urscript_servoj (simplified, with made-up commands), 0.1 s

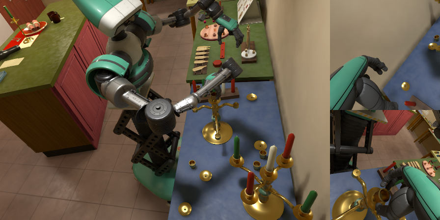R joints 85 38 -84 90 122 -86 -82, 411 -74 287, -1 0 -100, -68 73 1, 37, tips 15 21 124, 24 72 125, 6 73 126, -10 41 66, -22 39 59. L joints 64 51 -41 117 63 -90 31, 479 166 399, 1 1 -100, -94 35 0, 73, tips 14 -3 124, 24 -91 126, 6 -91 125, -10 -40 66, -22 -39 59. Torso joints 341. Base. Camera 503 -861 1022, -29 65 -70, 96 20 -22
right: servoj([1.4815, 0.6690, -1.4664, 1.5709, 2.1206, -1.5040, -1.4333])
right: rq_move(158)
right: set_thumb([0.015, 0.021, 0.124])
right: set_index([0.024, 0.072, 0.125])
right: set_middle([0.006, 0.073, 0.126])
right: set_ring([-0.010, 0.041, 0.066])
right: set_little([-0.022, 0.039, 0.059])
left: servoj([1.1084, 0.8923, -0.7102, 2.0470, 1.1061, -1.5669, 0.5354])
left: rq_move(60)
left: set_thumb([0.014, -0.003, 0.124])
left: set_index([0.024, -0.091, 0.126])
left: set_middle([0.006, -0.091, 0.125])
left: set_ring([-0.010, -0.040, 0.066])
left: set_little([-0.022, -0.039, 0.059])
set_torso([0.341])
set_base([0.000, 0.000, 0.0000])

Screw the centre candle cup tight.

right: servoj([1.4990, 0.4981, -1.4912, 1.4049, 2.1031, -1.7742, -1.8129])
right: rq_move(157)
right: set_little([-0.021, 0.040, 0.059])
left: servoj([1.1018, 0.8949, -0.7113, 2.0487, 1.1042, -1.5612, 0.5354])
left: set_thumb([0.015, -0.002, 0.124])
left: set_index([0.024, -0.092, 0.126])
left: set_ring([-0.010, -0.041, 0.066])
set_torso([0.343])
